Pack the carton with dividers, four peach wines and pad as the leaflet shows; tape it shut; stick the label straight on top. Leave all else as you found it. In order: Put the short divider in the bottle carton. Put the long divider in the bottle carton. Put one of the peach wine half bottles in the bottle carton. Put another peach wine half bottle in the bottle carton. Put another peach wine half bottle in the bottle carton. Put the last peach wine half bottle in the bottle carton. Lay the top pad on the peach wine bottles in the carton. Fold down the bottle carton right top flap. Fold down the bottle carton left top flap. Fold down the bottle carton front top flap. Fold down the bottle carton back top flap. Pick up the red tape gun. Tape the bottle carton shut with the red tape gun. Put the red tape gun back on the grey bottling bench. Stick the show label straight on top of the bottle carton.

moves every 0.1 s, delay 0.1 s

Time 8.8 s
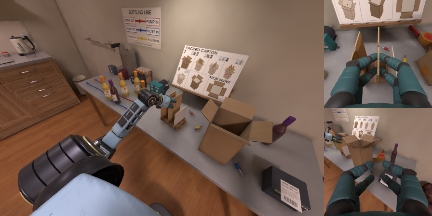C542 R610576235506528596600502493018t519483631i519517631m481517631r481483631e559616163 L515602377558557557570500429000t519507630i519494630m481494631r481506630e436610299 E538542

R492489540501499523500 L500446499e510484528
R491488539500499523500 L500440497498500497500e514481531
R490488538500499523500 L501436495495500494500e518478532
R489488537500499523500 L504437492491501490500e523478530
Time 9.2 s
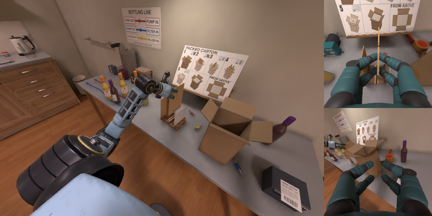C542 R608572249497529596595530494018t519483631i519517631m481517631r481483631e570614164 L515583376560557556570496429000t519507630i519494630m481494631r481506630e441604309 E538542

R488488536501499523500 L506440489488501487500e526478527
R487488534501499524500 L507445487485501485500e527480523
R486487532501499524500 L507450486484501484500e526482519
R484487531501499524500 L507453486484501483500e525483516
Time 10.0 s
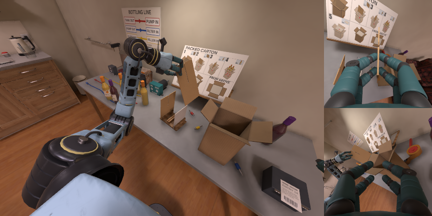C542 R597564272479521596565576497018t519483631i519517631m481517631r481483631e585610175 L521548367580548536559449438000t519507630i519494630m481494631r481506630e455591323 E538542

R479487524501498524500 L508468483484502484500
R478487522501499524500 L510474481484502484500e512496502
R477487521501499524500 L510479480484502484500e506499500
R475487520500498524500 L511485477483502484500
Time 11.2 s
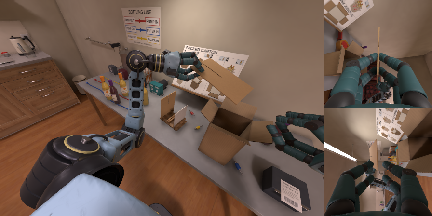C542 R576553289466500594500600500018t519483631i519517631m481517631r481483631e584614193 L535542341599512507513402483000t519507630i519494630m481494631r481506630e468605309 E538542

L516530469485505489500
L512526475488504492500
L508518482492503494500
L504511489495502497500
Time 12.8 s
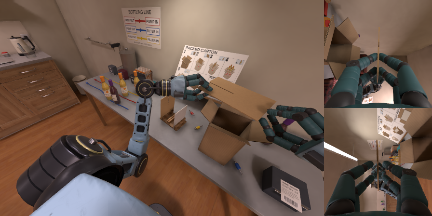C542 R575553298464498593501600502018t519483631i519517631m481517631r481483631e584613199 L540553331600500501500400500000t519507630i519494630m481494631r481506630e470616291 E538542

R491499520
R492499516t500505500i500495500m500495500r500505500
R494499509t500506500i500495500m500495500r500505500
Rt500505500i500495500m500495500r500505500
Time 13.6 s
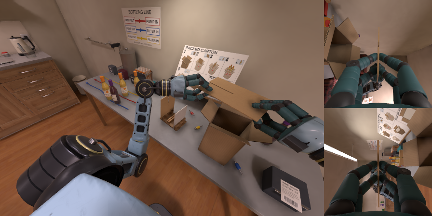C542 R572553304465498593501600502000t519493632i519509632m481509632r481493631e584612204 L540553331600500501500400500000t519507630i519494630m481494631r481506630e470616291 E538542

Rt500523484i500466475m500466475r500533476
Rt500526482i500463471m500463471r500536472
Rt500525483i500464472m500464472
Lt500483491i500528481m500530479r500472481
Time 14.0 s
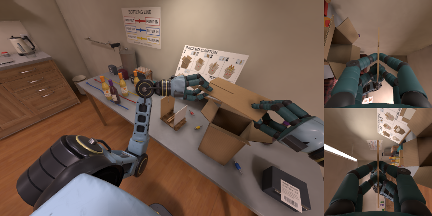C542 R572553304464498593501600502000t519494630i519507630m481507630r481494630e584612204 L540553331600500500500400500000t519507630i519494630m481494631r481506630e470616291 E538542

Rt500524484 Lt500494497i500511495m500511494r500489495
Rr500534473 Lt500501500i500499500m500499500r500501500
L499499499t500503500i500497500m500497500r500503500
Lt500505500i500495500m500495500r500505500
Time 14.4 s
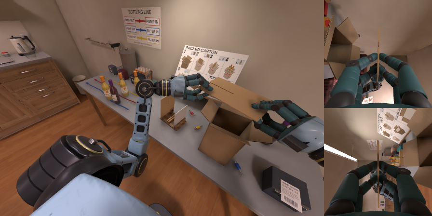C542 R572553304464498593501600502000t519494630i519507630m481507630r481494630e584612204 L540553331600500500500400500001t519509630i519492631m481491631r481508631e470616291 E538542

Lt500508500i500491499m500492499r500508499
Lt500506501i500492500m500493500r500507500
Li500495500m500496500
hold
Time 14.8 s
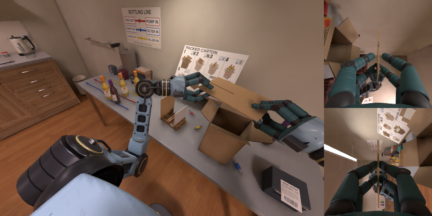C542 R572553304465498593501600502000t519494630i519507630m481507630r481494630e584612204 L540553331600500500500400500016t519516631i519484631m481484631r481515631e470616291 E538542

hold
hold
hold
L498499500t500501500i500499500m500499500r500501500
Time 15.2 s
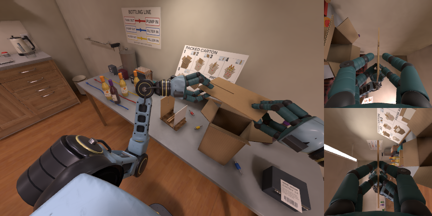C542 R572553304465498593501600502000t519494630i519507630m481507630r481494630e584612204 L540553331600500500500400500016t519516631i519484631m481484631r481516631e470616291 E538542

L493499505
R500499498 L485499511
R503500491 L474500522e492495512
R507499483500500499500 L464501531501500501500e488493518
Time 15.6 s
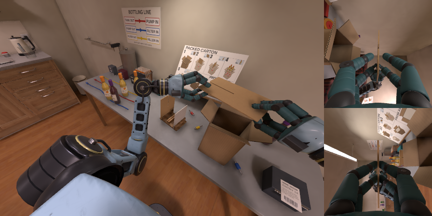C542 R572553304465498593501600502000t519494630i519507630m481507630r481494630e584612204 L536553334600500500500400500018t519517631i519483631m481483631r481517631e469616293 E538542

R516497472500499496500 L457505539503501504500e483490524
R527494464499498492500e515494478 L454511543506502507500e477487529
R538490458498497487500e523486479 L453516546509503510500e472484531
R545488456497495482500e529480481 L454521546511503513500e469481531
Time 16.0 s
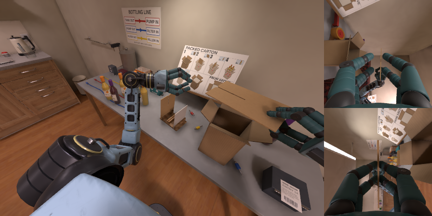C542 R581552293463502593509600501000t519494630i519507630m481507630r481494630e588611196 L521556349600507498506400494018t519517631i519483631m481483631r481517631e462612302 E538542

R548485456497494480500e532474483 L455523547512503514500e466478530
R549484455497494479500e532471485 L455524546513504515500e457475527
R549484455496494479500e530470487 L455525546513504515500e450471525
R548485457496494479500 L456527545513504516500e451468522
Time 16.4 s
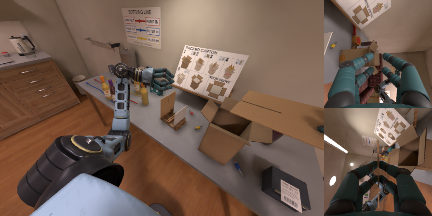C542 R597547278459515590532595498000t519494630i519507630m481507630r481494630e598602190 L506565365597523495522405479018t519517631i519483631m481483631r481517631e448604311 E538542

R545488462495494479500 L460531543513503517500e456467518
R541493469494494479500 L466535541513503518500e464467515
R537499477492494479500 L472539537513504520500
R532504485490494479500 L476541534513504520500
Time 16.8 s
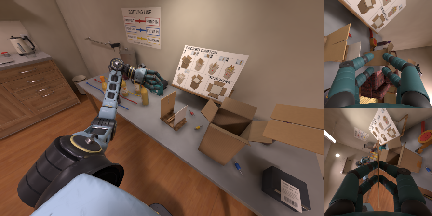C542 R612545266459532585555584496000t519495630i519507630m481507630r481494630e607591187 L494577380590543495539415463018t519517631i519483631m481483631r481517631e435592317 E538542

R527509492489494480500 L481544530513504521500
R523513498488495480500e514470494 L485545527513503521500
R519517503487495481500e512471493 L489547524513503522500
R516520507487495481500e511473497 L492547522512504522500
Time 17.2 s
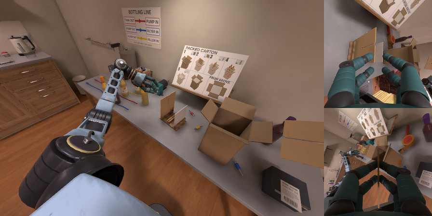C542 R621550265463553576573567490000t519495630i519507630m481507630r481494630e612581185 L488593390577564499554433449018t519517631i519483631m481483631r481517631e433586321 E538542

R513522511487495481500e509475499 L495549520512504522500
R510524515486495482500e508477506 L497549519512504522500
R508526519485495482500 L500550517512504522500
R506528521485496482500e505485518 L501551516512504522500
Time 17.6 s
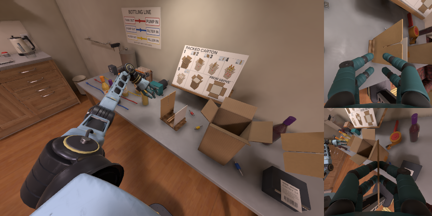C542 R625558270471572563587548485000t519495630i519507630m481507630r481494630e615572187 L486610397559581505565456439018t519517631i519483631m481483631r481517631e436584322 E538542

R504529524485496482500e503488520 L503551515512504522500
R502530526485496483500e502489524 L505552513512503521500
R500532528485496483500 L506550512512503521500
R498533529485496483500t500523485i500464471m500464471e499493531 L506548510511503520500
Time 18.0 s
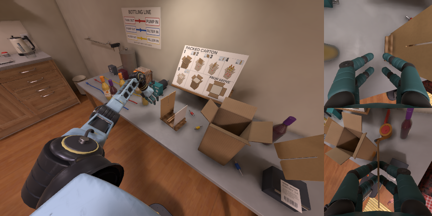C542 R627569278484587547595526483000t519495630i519507630m481507630r481494630e616568195 L486629403537592514571481432018t519517631i519483631m481483631r481517631e440586323 E538542

R497533531485496483500e498491532 L507539508509503517500
R497532530486496484500 L506529505507502512500
R496527526488497487500 L504516502505501507500
R496520520491498490500
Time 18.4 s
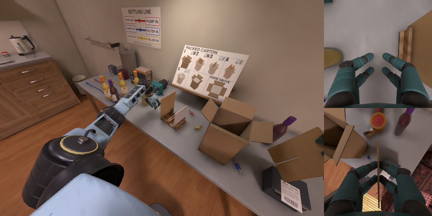C542 R627581288499595530599506485000t519494630i519507630m481507630r481494630e615565205 L487640405523595521570499429018t519517631i519483631m481483631r481517631e445588323 E538542

R497511511 L501501499
hold
R499501500
hold
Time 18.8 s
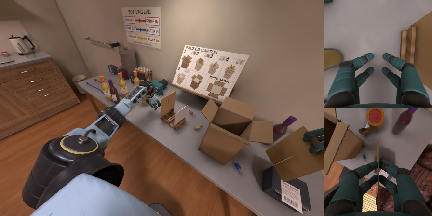C542 R626584291503597526599500486000t519494630i519507630m481507630r481494630e614565209 L487641406522595522570500429018t519517631i519483631m481483631r481517631e445588323 E538542

hold
hold
R499497499e500497502 L500496498e504497500
R500492499e500492502 L500492498e504492500
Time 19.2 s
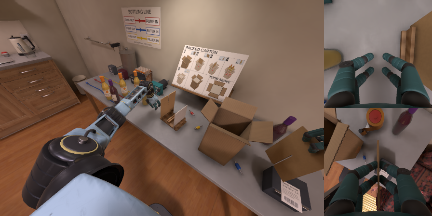C542 R626584291503597526599500486000t519494630i519507630m481507630r481494630e614565209 L487641406522595522570500429018t519517631i519483631m481483631r481517631e445588323 E538542

R500485499e500485502 L500485498e504486501
R500479498e500479502 L499479499e503479501
R499473498e500475502 L499473499e503474501
R499469498e500471503 L499468499e502471502
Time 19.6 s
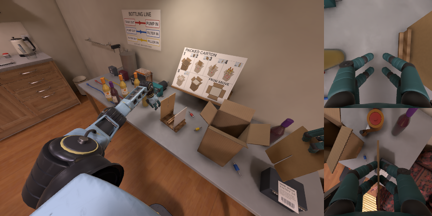C542 R626584291503596526599500486000t519494630i519507630m481507630r481494630e614565209 L487641406522595522570500429018t519517631i519483631m481483631r481517631e445588323 E538542

R499467499e500470503 L500466498e501471502
R500470499e500472503 L500469498e502472502
R500472499e499473502 L500472498e503473501
R500473499e499473502 L500473499e503472501
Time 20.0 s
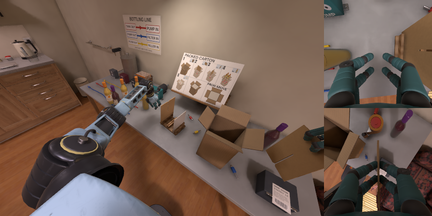C542 R626582291503596526599501486000t519494630i519507630m481507630r481494630e614565209 L487639406522595522570500429018t519517631i519483631m481483631r481517631e445588323 E538542

R500473498e500473502 L500472498e503472501
R499472498e500473502 L499472498e503472501
R499472498e500472501 L499472498e503472501
R499472499e500472502 L500472498e503471501
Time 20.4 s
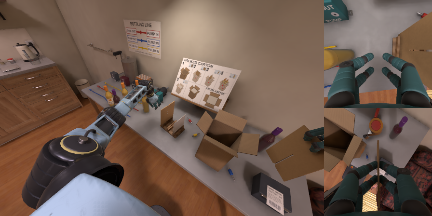C542 R626582291503596526599501486000t519494630i519507630m481507630r481494630e614565209 L487639406522595522570500429018t519517631i519483631m481483631r481517631e445588323 E538542

R500471499e500471502 L500470499e503471502
R500472499e499473502 L500472499e503472501
R500472498e500473502 L499471499e503472501
R500473498e499473502 L500473498e503472501
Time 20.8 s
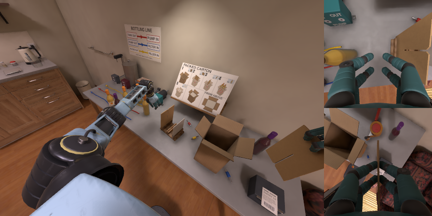C542 R626582291503596526599501486000t519494630i519507630m481507630r481494630e614565209 L487639406522595522570500429018t519517631i519483631m481483631r481517631e445588323 E538542

R500472498e500472502 L500471498e503471501
R500471498e500472502 L500471498e503471501
R499472498e500472502 L499471498e503472501
R499473499e500473502 L499472498e503472501
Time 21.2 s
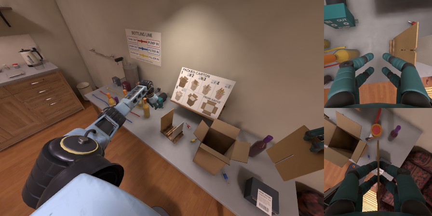C542 R626582291503596526599501486000t519494630i519507630m481507630r481494630e614565209 L487639406522595522570500429018t519517631i519483631m481483631r481517631e445588323 E538542

R499476499e500474501 L500475498e504472501
R500480499e500477500 L500480498e505474501
R500486498e500483500 L500486498e504482501
hold
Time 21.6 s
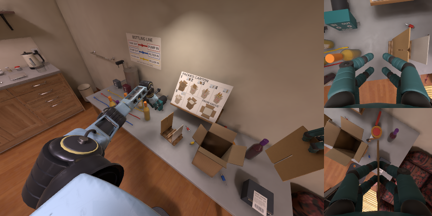C542 R626584291503596526599500486000t519494630i519507630m481507630r481494630e614566209 L487641406522595522570500429018t519517631i519483631m481483631r481517631e445588322 E538542

hold
hold
Rt500523486
hold
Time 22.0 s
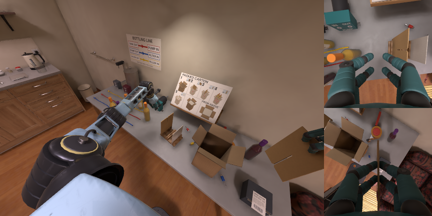C542 R626584291503596526599501486000t519494630i519507630m481507630r481494630e614565209 L487641406522595522570500429018t519517631i519483631m481483631r481517631e445588322 E538542

hold
L505499493
L512501487
L523504477
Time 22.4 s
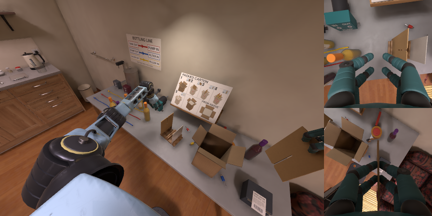C542 R626584291503596526599500486000t519494630i519507630m481507630r481494630e614565209 L489641404522595522570500429018t519517631i519483631m481483631r481517631e445589322 E538542

L531506470500501500500
L536507465
L536506465
L530505472
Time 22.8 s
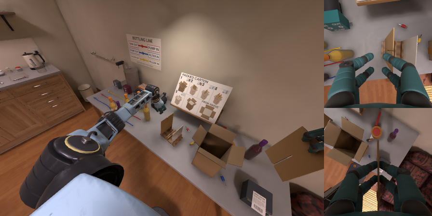C542 R626584291503597526599501486000t519494630i519507630m481507630r481494630e614565209 L500644394522595522570501428018t519517631i519483631m481483631r481517631e444594319 E538542

L521503480e508509495
L512502488
hold
L502500496
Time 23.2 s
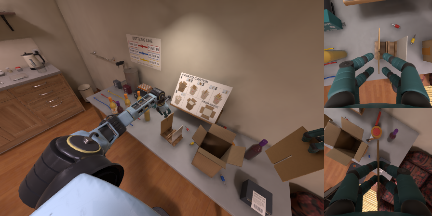C542 R626584291503596526599501486000t519494630i519507630m481507630r481494630e614565209 L506645389522595522570501428018t519517631i519483631m481483631r481517631e445596317 E538542

L500499498
hold
hold
L501507501500499500500
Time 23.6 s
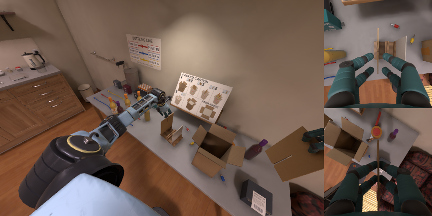C542 R626584291503596526599501486000t519494630i519507630m481507630r481494630e614565209 L506645389522595522569500428018t519517631i519483631m481483631r481517631e445596317 E538542

L504515503500498500500
L506523504500498500500
L507527505500498500500
L506529505
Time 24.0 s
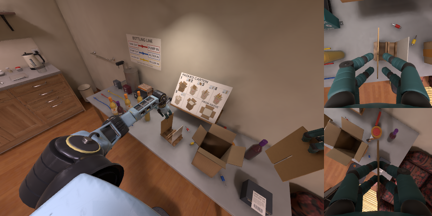C542 R626584291503596526599500486000t519494630i519507630m481507630r481494630e614565209 L508652390521595521571500430018t519517631i519483631m481483631r481517631e449597317 E538542

L506528505t500495500i500504500m500505500r500496500
L505525505
L504521504t500495500i500504500r500496500
L502513502t500495500i500504500m500505500r500496500
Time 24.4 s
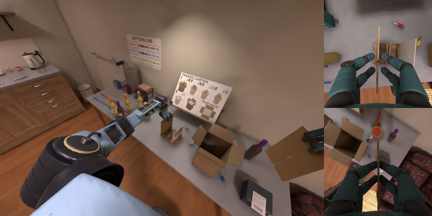C542 R626584291503596526599500486000t519494630i519507630m481507630r481494630e614565209 L510661392521595521571500430010t519513631i519486631m481487631r481514631e455597318 E538542

Lt500495500i500504500m500505500r500496500
L500500499t500495500i500504500r500496500
Lt500494500i500504500m500505500r500496500
Lt500499500i500504500m500500499r500496500
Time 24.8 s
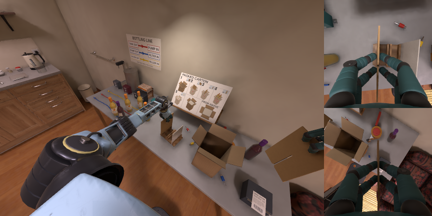C542 R626584291503596526599501486000t519494630i519507630m481507630r481494630e614565209 L510663393521595522571500430001t519508632i519491631m481491632r481509631e456597318 E538542

Rt500522487i500463470m500464470 Li500504500m500500499r500496500
Lt500493497i500506497m500509496r500494497
Lt500482491i500521488m500524488r500480488
Lt500474484i500533476m500536476r500468477
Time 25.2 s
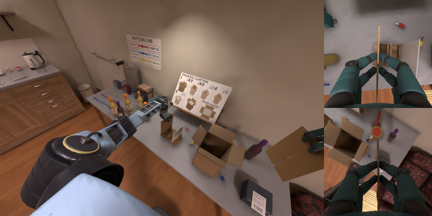C542 R626584291503596526599501486000t519494630i519506630m481506630r481494630e614565209 L510663393521595522571500430000t519506631i519492631m481492631r481506630e456597318 E538542

L499497499t500472481i500536472m500538471r500466473
L499490499t500473482
L500480499m500537472
L500469498
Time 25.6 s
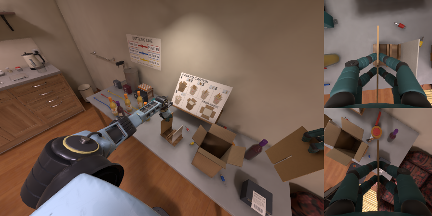C542 R626584291503596526599501486000t519494630i519506630m481506630r481494630e614565209 L510660393521595522571500430000t519505631i519493630m481493630r481505630e455597318 E538542

L499460498e493495503
L499450498
L500442498
L507436497501502499500
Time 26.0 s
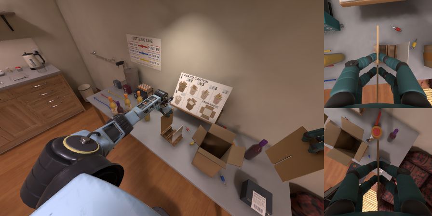C542 R626584291503596526599501486000t519494630i519506630m481506630r481494630e614565209 L511645393521595522571500430000t519505631i519493630m481493630r481505630e452595319 E538542

L515435494503505499500
L525438490505509498500e508488508
L533441487507511498500e514490507
L540445485509513497500
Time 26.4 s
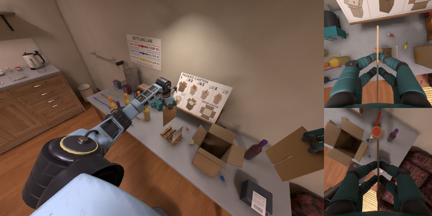C542 R626584291503597526599501486000t519494630i519506630m481506630r481494630e614565209 L518623390525593526565503424000t519505631i519493630m481493630r481505630e452590322 E538542

L543448484509514497500
L545450483510515497500
L545450483510516497500
L545450482510516497500
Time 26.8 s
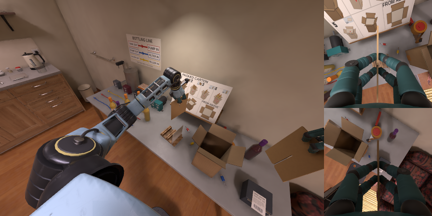C542 R626584291503596526599501486000t519494630i519506630m481506630r481494630e614565209 L533605385533589531552511415000t519505631i519493630m481493630r481505630e459586325 E538542

L544451481509516497500e529484504
L545453478508516497500e532484502
L546457474507517498500
L547464467506519499500
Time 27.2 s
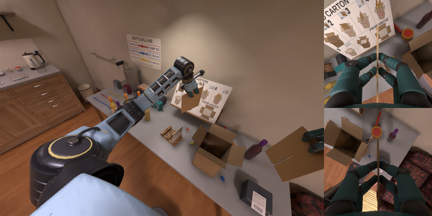C542 R626584291503596526599500486000t519494630i519506630m481506630r481494630e614565209 L550589378542585533535519408000t519505631i519493630m481493630r481505630e469580326 E538542

L546471460504520500500t500474483i500536471
L543482452501520502500
L539493447498519504500e533492491
L534505443495518507500
